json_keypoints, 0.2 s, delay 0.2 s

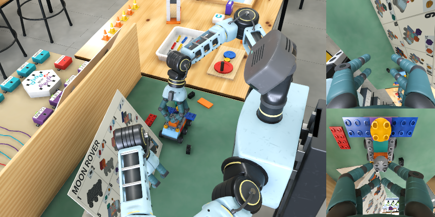R 391 -130 1007, -1 34 -94, -100 0 1, 31, tips 19 -23 130, 19 24 131, -19 8 127, -19 -8 127. L 332 184 1095, -8 -25 -97, 95 -32 0, 43, tips 19 30 131, 19 -29 131, -19 -30 131, -19 30 131. Base. Camera 39 718 1973, 29 -64 -71, -92 -39 -3
{"right": {"points": [393.1, -170.9, 1120.4, 417.2, -130.5, 1007.1, 365.7, -130.4, 1007.9], "thumb": [18.7, -23.3, 130.4], "index": [18.6, 24.4, 131.4], "middle": [-18.6, 8.3, 126.5], "ring": [-18.6, -8.2, 126.5]}, "left": {"points": [341.2, 213.1, 1210.5, 361.6, 173.4, 1094.7, 301.9, 193.7, 1094.4], "thumb": [18.8, 29.8, 130.9], "index": [18.6, -29.4, 131.2], "middle": [-18.6, -29.9, 131.0], "ring": [-18.6, 30.2, 131.2]}, "base": [0.0, 0.0, 0.000]}

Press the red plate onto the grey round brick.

{"right": {"points": [415.2, -173.5, 1160.2, 454.4, -122.7, 1046.5, 354.4, -146.4, 1047.9], "thumb": [18.7, -49.9, 131.0], "index": [18.6, 49.3, 131.4], "middle": [-18.6, 48.1, 131.5], "ring": [-18.6, -47.3, 131.2]}, "left": {"points": [340.9, 213.3, 1210.5, 361.5, 173.4, 1094.8, 301.4, 193.8, 1094.4], "thumb": [18.8, 30.0, 130.9], "index": [18.6, -29.2, 131.1], "middle": [-18.6, -29.3, 131.1], "ring": [-18.6, 30.5, 131.3]}}
